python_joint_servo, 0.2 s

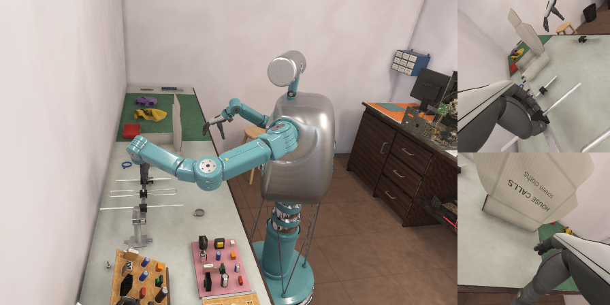R joints 25 39 -14 122 28 -88 30, 492 -282 102, 0 0 -100, 100 0 0, 96, tips 15 -12 123, 21 106 124, 4 106 125. L joints 73 47 -54 66 96 -73 -52, 600 317 141, 0 0 -100, -48 88 0, 20, tips 15 -28 124, 22 -62 126, 5 -63 126. Torso joints 263. Base. Camera 22 1313 886, 20 -86 -47, -96 -27 9
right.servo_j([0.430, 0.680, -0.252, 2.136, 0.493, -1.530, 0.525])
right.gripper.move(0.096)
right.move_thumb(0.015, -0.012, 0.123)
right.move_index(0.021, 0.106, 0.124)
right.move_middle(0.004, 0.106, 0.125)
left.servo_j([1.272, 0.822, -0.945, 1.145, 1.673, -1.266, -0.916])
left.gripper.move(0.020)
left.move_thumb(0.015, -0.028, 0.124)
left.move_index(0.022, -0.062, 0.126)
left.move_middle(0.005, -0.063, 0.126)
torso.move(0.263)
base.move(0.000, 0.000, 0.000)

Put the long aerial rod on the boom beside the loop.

left.gripper.move(0.021)
left.move_thumb(0.015, -0.027, 0.124)
left.move_index(0.022, -0.064, 0.126)
left.move_middle(0.005, -0.064, 0.126)
